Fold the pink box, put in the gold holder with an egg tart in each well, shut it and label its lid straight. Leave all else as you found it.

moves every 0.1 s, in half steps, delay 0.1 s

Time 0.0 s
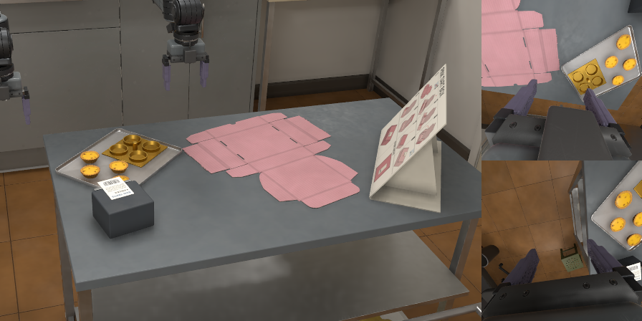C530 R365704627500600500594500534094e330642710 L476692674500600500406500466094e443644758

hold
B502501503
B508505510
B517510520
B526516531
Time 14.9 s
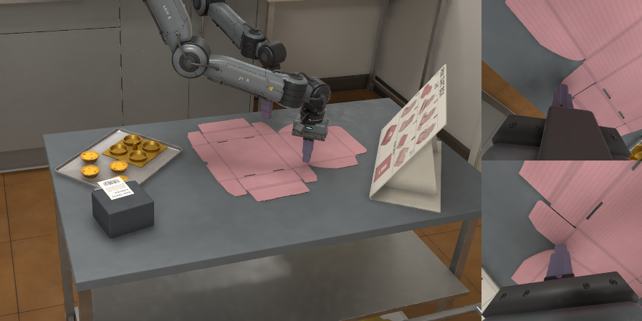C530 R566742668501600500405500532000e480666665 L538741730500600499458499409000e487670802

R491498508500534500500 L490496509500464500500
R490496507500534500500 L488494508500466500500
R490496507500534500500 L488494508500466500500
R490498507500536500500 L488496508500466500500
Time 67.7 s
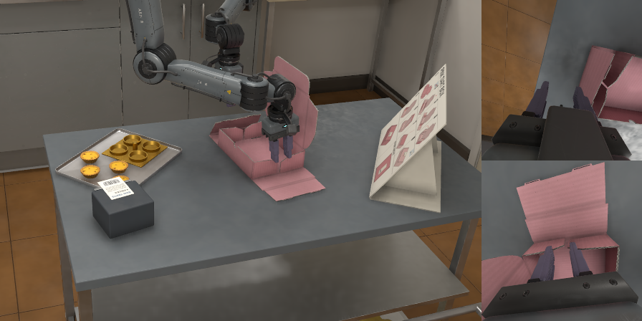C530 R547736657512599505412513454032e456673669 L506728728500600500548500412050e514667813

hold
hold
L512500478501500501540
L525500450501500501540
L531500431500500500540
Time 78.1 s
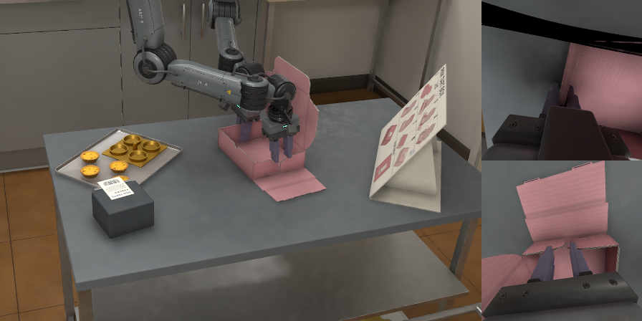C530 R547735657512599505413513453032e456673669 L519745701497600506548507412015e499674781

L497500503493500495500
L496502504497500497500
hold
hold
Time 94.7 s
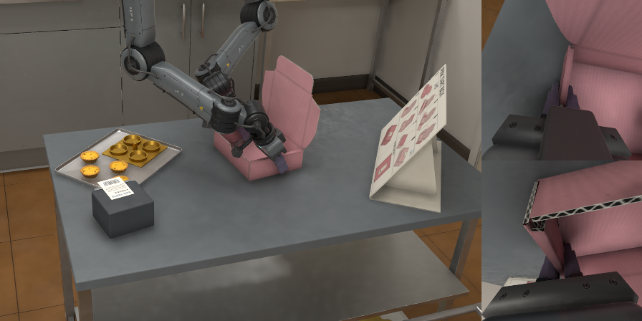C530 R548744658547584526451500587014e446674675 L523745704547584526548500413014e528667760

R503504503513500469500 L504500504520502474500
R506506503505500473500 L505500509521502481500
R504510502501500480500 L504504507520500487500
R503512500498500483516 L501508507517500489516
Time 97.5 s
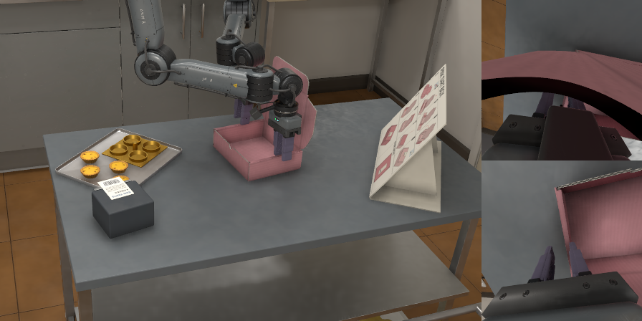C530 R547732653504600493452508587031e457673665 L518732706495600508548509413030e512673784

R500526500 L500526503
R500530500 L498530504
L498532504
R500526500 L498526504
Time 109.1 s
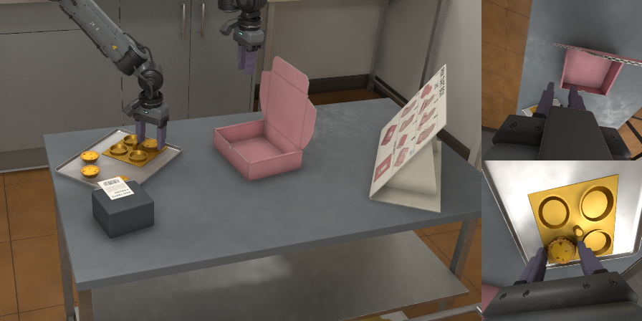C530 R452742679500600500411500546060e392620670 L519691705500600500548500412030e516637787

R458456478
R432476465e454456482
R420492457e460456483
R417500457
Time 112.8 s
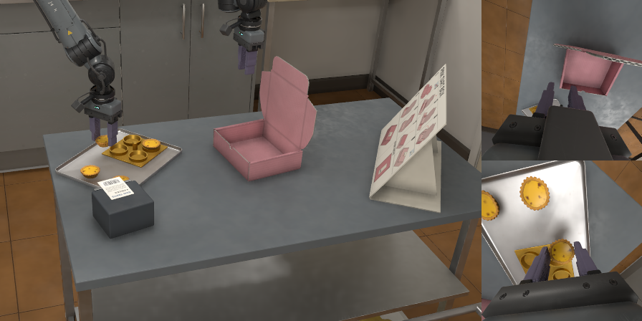C530 R421735666500600500411499546047e375601661 L519691705500600500548500412030e516637787

R545520532
R525512518500500500497
R505504506
hold
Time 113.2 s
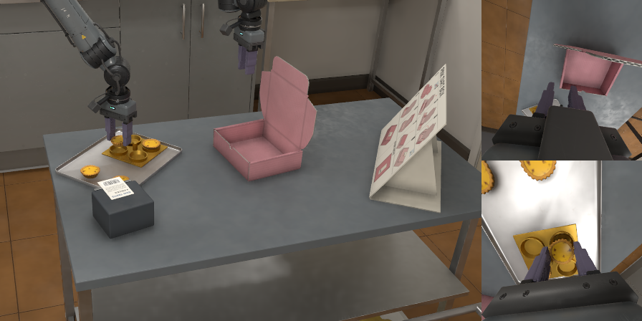C530 R429738672500600500411499546046e379607665 L519691705500600500548500412030e516637787

hold
hold
R499504499
R499518499
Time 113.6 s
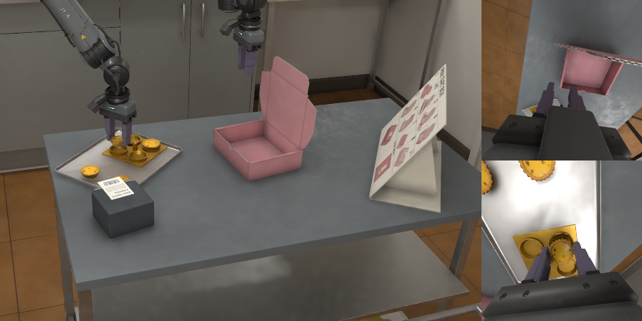C530 R429738672500600500411499546045e379607665 L519691705500600500548500412030e516637787

R500530500500500500515
R503526500
R500512500
hold
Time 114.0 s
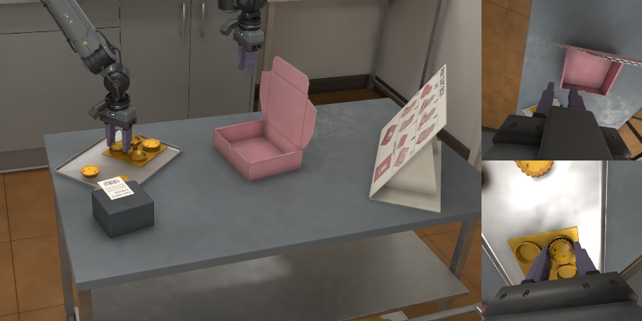C530 R429743672500600500411499546045e382610666 L519691705500600500548500412030e516637787

hold
R500500500
hold
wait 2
R499474496500496500500
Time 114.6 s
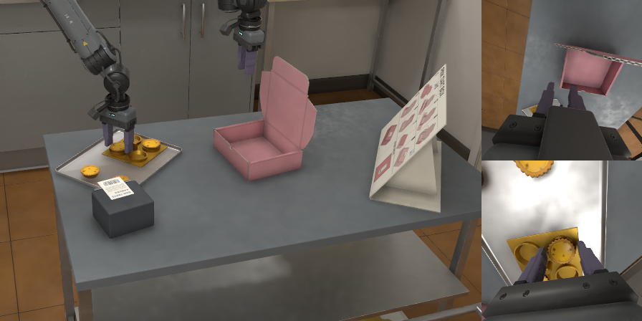C530 R429743672499600500411499546060e382610666 L519691705500600500548500412030e516637787

R495450488500492500503
R484456471500480500500
R481476458500470500500
R479492451500464500500
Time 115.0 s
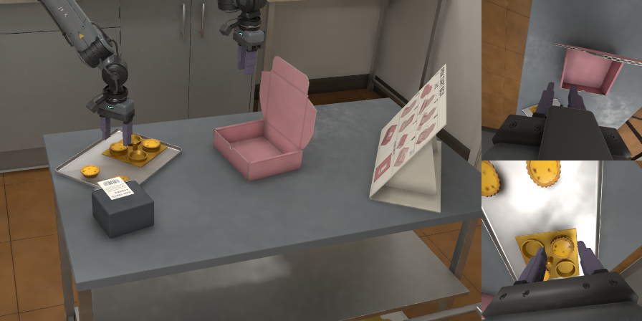C530 R427735669499600500408499539060e378605661 L519691705500600500548500412030e516637787

R478500450500462500500
R478502450500464500500e503486456
R478500450500464500500e505484458
R478500450500464500500e508484455
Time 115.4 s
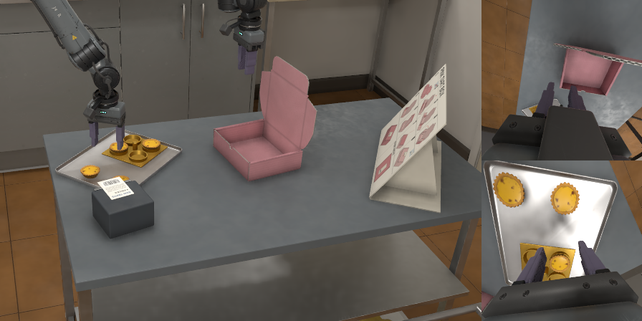C530 R423735658499600500401499512063e378601650 L519691705500600500548500412030e516637787

R477502448500464500500
R478506450500464500500
R478510452500466500500
R481522458500474500500
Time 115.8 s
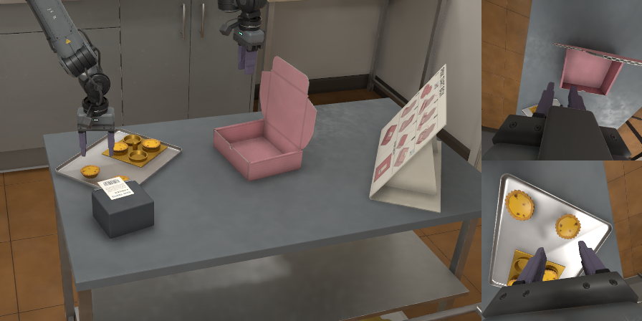C530 R418735646499600500401499484063e381598640 L519691705500600500548500412030e516637787

R484530465500482500500
R492522483
R497508494501498501500
hold
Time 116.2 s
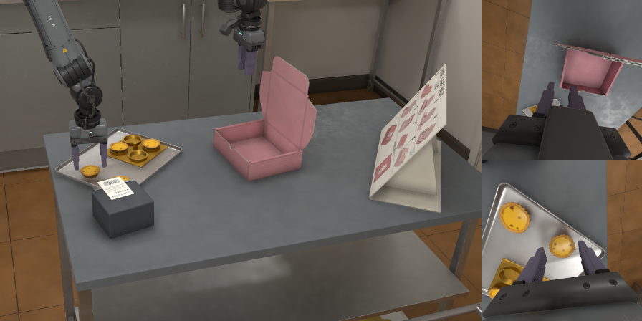C530 R414740639500600499405500470063e384600637 L519691705500600500548500412030e516637787

R500498500500500500500
R500500500
R501504499
R503508497499500499500
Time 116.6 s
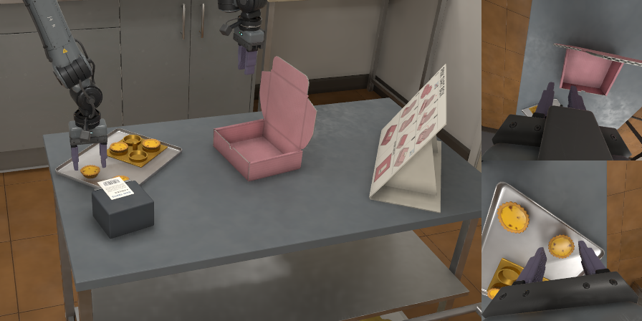C530 R414740639499600500405499470063e384600637 L519691705500600500548500412030e516637787

R500514497
R497518500500500500497
R500514500
R501508499
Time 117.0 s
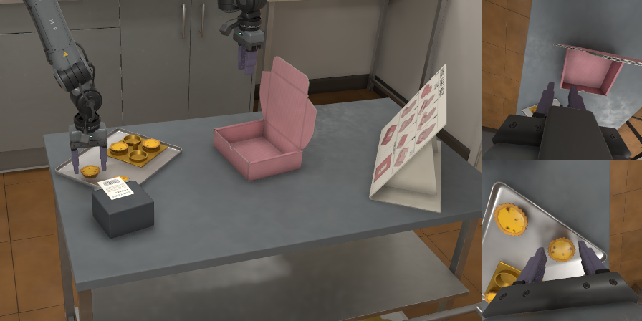C530 R414743639500600500405500470063e385602638 L519691705500600500548500412030e516637787

R500504500
hold
R500500500500500500497
R500500500
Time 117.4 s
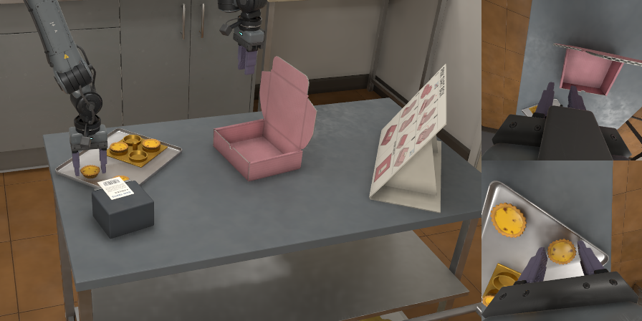C530 R414744639500600500405500470060e386603638 L519691705500600500548500412030e516637787

R500500500500500500497
hold
R500500500500500500497
hold
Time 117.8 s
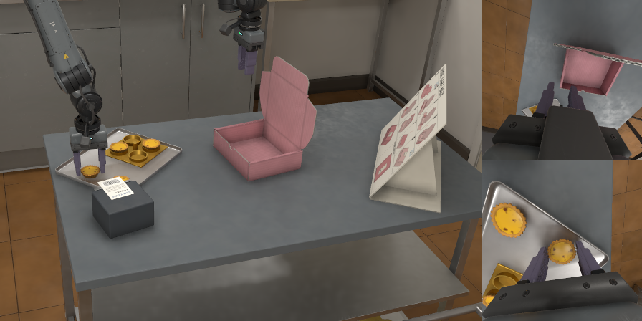C530 R414744639500600500405500470054e386603638 L519691705500600500548500412030e516637787

R500500500500500500497
hold
R500496500
R500490500500500500497
R501468504
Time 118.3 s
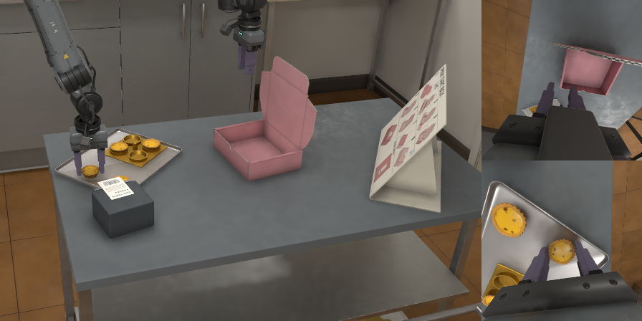C530 R414744639500600500405500470050e386603638 L519691705500600500548500412030e516637787

R507448513
R516454535500500500497
R527474559e487494518
R534492575
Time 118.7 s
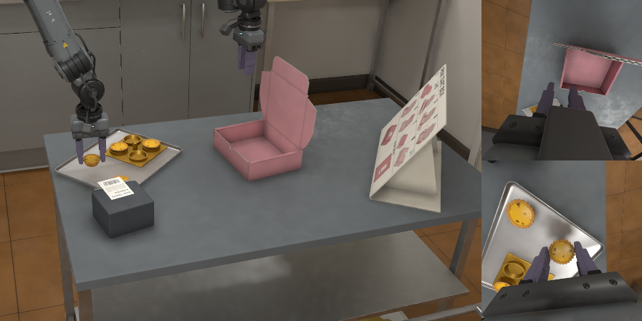C530 R416735642500600500405500470048e382597635 L518691704500600500548500412030e516637787

R535500576
R536502575500500500497
R536502575
R535500576
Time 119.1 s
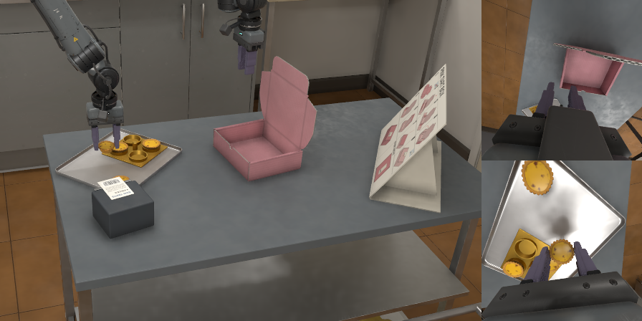C530 R424734659500600500405500470046e381601643 L519691705500600500548500412030e516636787

R536500575
R534502575
R535504574e508530547
R531512564
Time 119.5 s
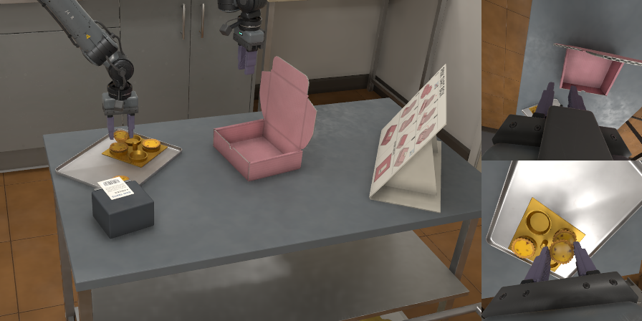C530 R431734673500600500405500470045e383607651 L519691705500600500548500412030e516636787

R523518552
R513512529
hold
R499500499
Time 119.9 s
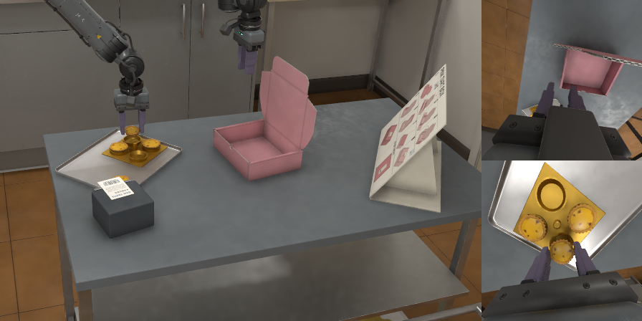C530 R437737687500600500405500470045e386613659 L519691705500600500548500412030e516637787

hold
hold
R500502500
R499506501
R499518501
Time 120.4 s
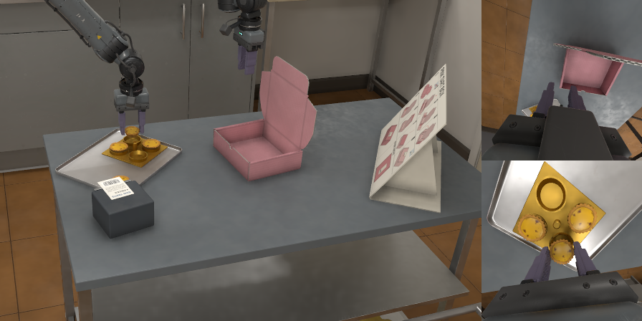C530 R437738687500600500405500470045e386613659 L519691705500600500548500412030e516637787

R500530500500500500515
R501524499
R500512500
hold
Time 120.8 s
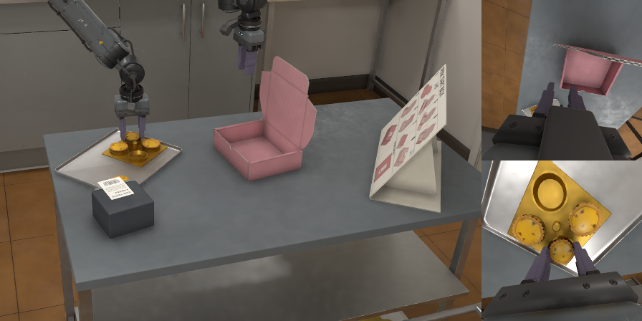C530 R437742687500600500405500470045e388616661 L519691705500600500548500412030e516637787

hold
hold
hold
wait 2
R500472494
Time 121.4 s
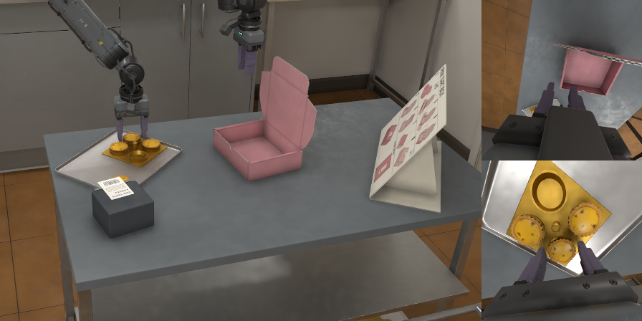C530 R437743687500600500405500470060e389616661 L519691705500600500548500412030e516637787

R499448482
R496456449
R499478419e486472458
R501492404e493476460
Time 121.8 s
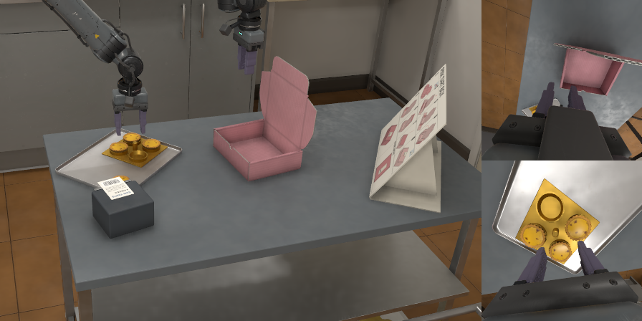C530 R436735679500600500405500470060e385611655 L519691705500600500548500412030e516637787

R501500404
R500502402
R500502402
R500502402
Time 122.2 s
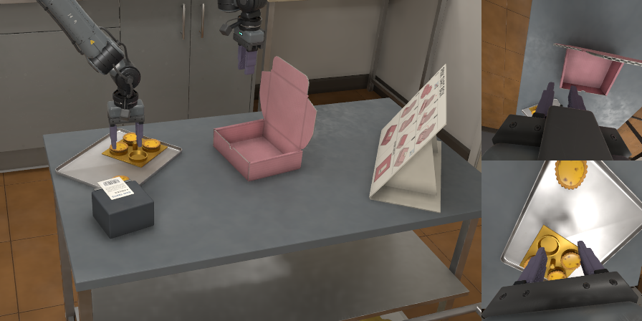C530 R436734658500600500405500470060e385607646 L519691705500600500548500412030e516636787

R498502404
R498504404
R500508408
R500522429
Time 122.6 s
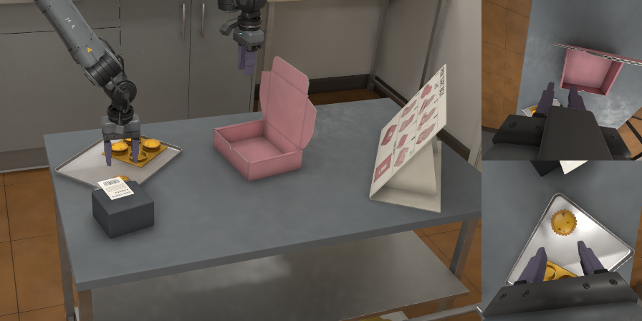C530 R436735636500600500405500470060e388605637 L519691705500600500548500412030e516636787

R501532453
R499524479
hold
hold
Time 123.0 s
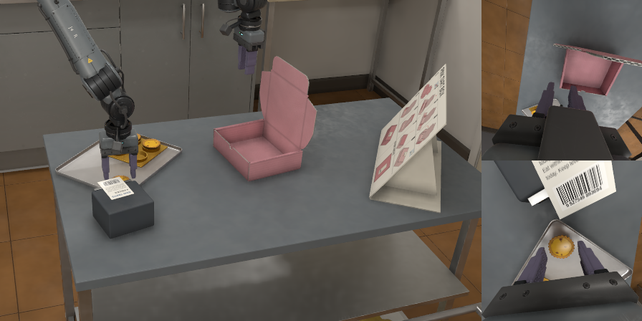C530 R436740627500600500405500470060e392608635 L519691705500600500548500412030e516636787

hold
R503504500
R504508499500498497500
R504516499
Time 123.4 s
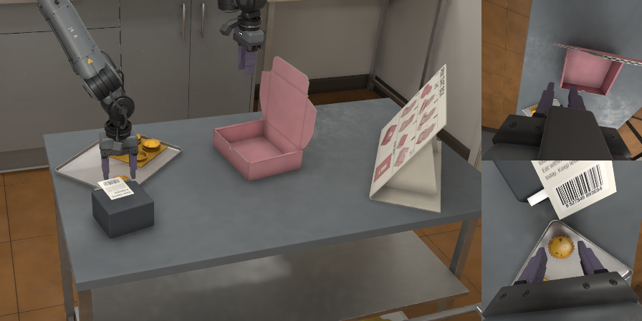C530 R436741627500600500405500470060e392608635 L519691705500600500548500412030e516636787

R500520500500500500497
R501516501
R500508500
hold
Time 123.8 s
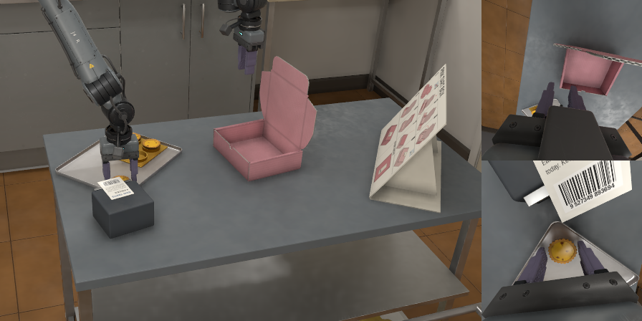C530 R437744627501600500405501469060e394610636 L519691705500600500548500412030e516636787

hold
R500500500500500500497
hold
R500500500500500500497
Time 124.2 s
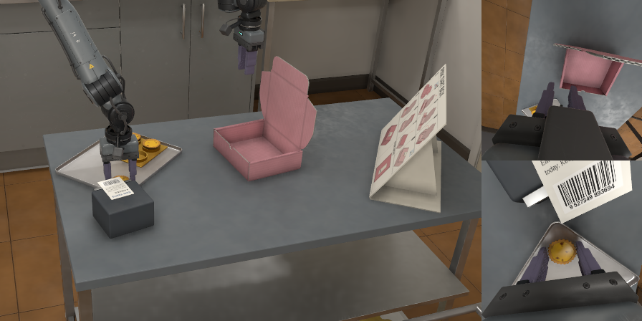C530 R437744627501600500405500469054e395611636 L519691705500600500548500412030e516636787

hold
R500500500500500500497
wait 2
R500498500500500500497
R499490501e490496504
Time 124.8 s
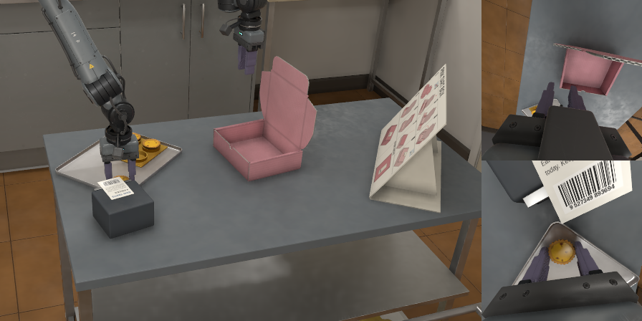C530 R437744627501600500405501469050e395611636 L519691705500600500548500412030e516636787

R500464506
R503444519500500500497
R510456543
R514480571
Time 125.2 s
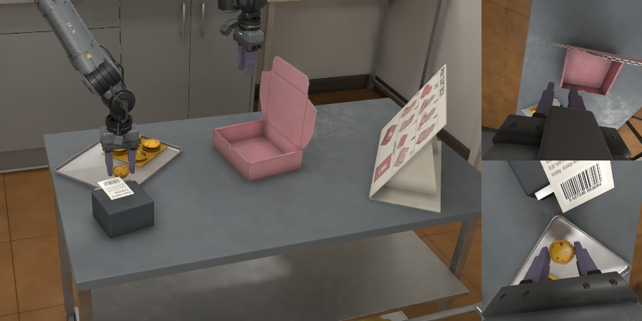C530 R437736630500600500405500469048e390606635 L519691704500600500548500412030e516637787

R518494587
R518500587500500500497
R519502586
R518504587e498520542
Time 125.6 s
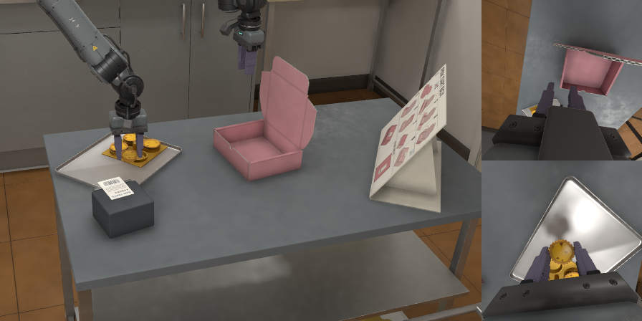C530 R441734648500600500405500469046e388606640 L519691705500600500548500412030e516637787

R515512576e501524543
R512520560
R507514534
hold
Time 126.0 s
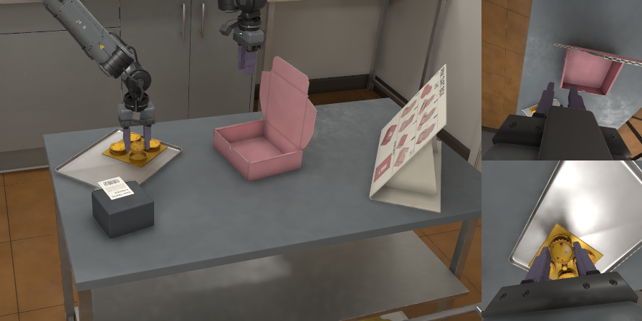C530 R444737664500600500405500469045e388612648 L519691705500600500548500412030e517637787

R499500499500500500497
hold
hold
hold
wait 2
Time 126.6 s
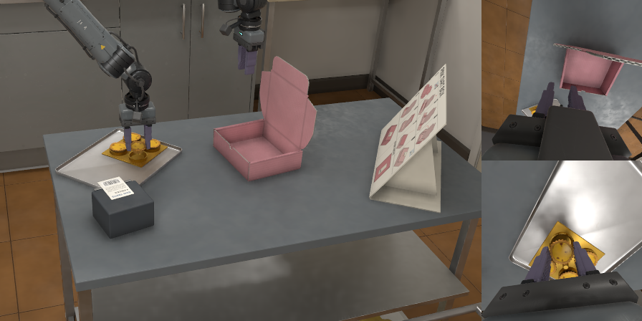C530 R444737664500600500405500469044e389612649 L519691705500600500548500412030e517637787

hold
R499506501
R500520500
R500530500500502500516
R500522500
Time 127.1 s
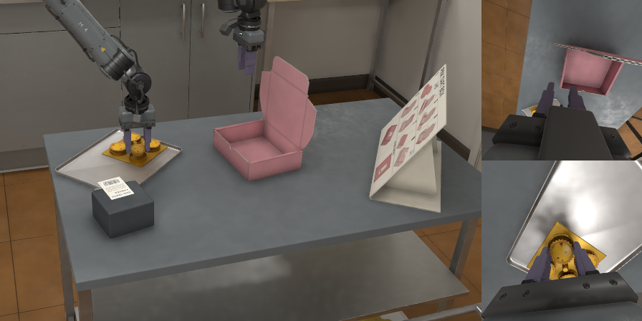C530 R444740664500600500405500469044e389613650 L519691705500600500548500412030e517637787

R500510500500500500500
R501504499
hold
R500500500
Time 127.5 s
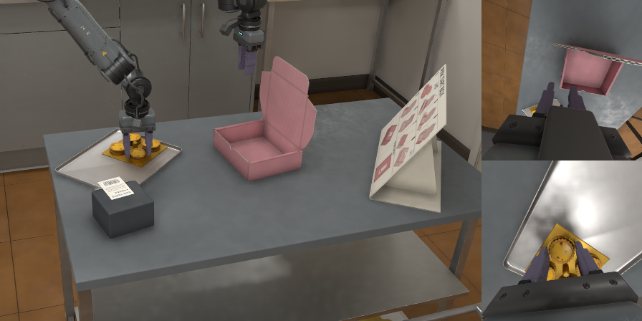C530 R444743664500600500405500470058e391615651 L519691705500600500548500412030e517637787

hold
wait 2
R500476500500500500493 L494500508500516500505
R498456507 L488498516500530500500
R489464529 L486498521500536500500
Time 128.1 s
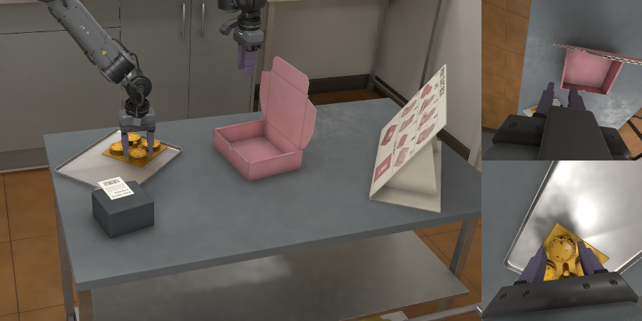C530 R444741664500600500405500470060e390614650 L518691705500600500544500410030e516637788

R484484550 L491498522500538500500
R484496553500500500493 L493498525500538500500
R487500542 L495498524500536500500
R493500522500500500493 L499498523500536500500
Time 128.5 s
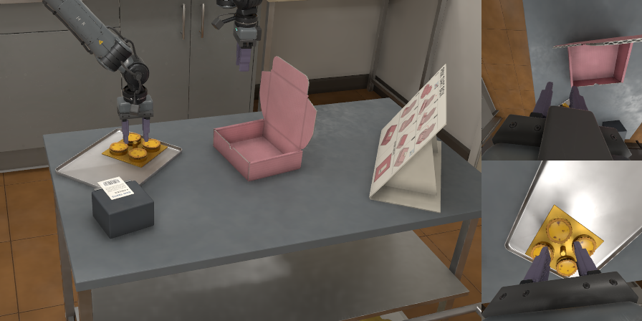C530 R442736671500600500405500470047e387611651 L516690709500600500520500402035e516636794

L503496521500538500500
R500500500500500500493 L506496521500538500500
L510496520500536500500
R500502500500500500493 L513496520500536500500
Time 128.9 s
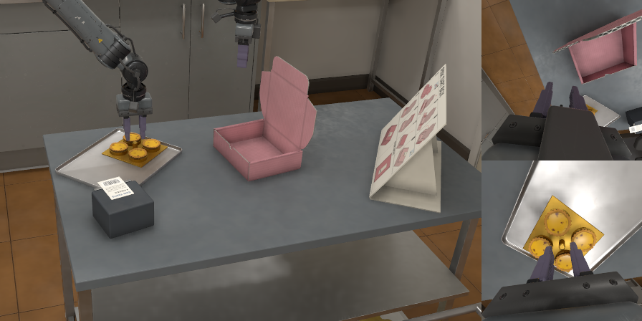C530 R440736675500600500405500470032e387611652 L516689715500600500488500401035e514635800

L516496518500536500500
R500500500 L516496518500536500500
L516496515500538500500
L516496515500538500500
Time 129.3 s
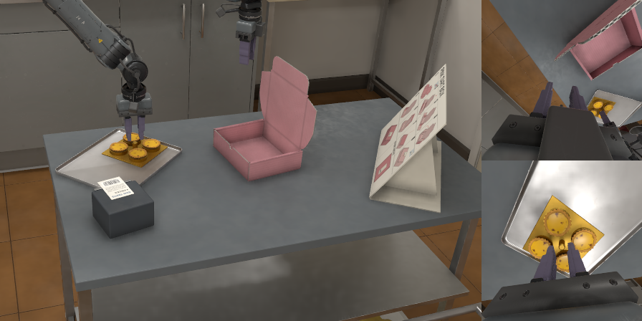C530 R440736675500600500405500470025e387612652 L519689719500600500465500406035e512634805

L519496515500536500500
R500500500500500500497 L519496515500536500500
L519496515500536500500
L518496513500536500500
